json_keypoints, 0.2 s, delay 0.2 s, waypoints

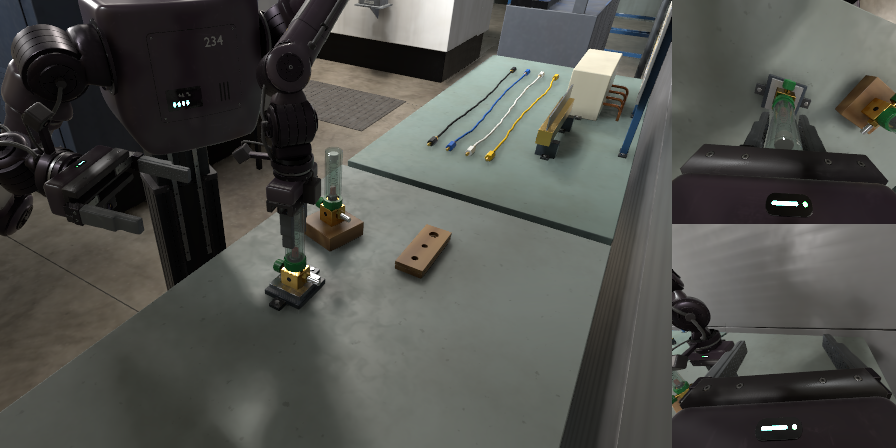R 438 -182 300, 74 66 -9, 66 -75 -5, 110. L 391 44 130, 0 0 -100, -59 81 0, 42. Base. Camera 1009 -307 628, -68 48 -56, 57 82 2
{"right": {"points": [348.8, -261.7, 311.1, 394.8, -133.4, 303.2, 481.0, -230.6, 297.0]}, "left": {"points": [391.2, 43.6, 249.7, 372.6, 69.0, 129.8, 408.8, 19.1, 129.5]}, "base": [0.0, 0.0, 0.000]}

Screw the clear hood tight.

{"right": {"points": [348.5, -261.7, 311.2, 394.5, -133.4, 303.2, 480.7, -230.6, 297.3]}, "left": {"points": [390.6, 43.0, 250.5, 368.1, 63.8, 130.4, 413.6, 22.2, 130.5]}, "base": [0.2, 0.0, 0.000]}
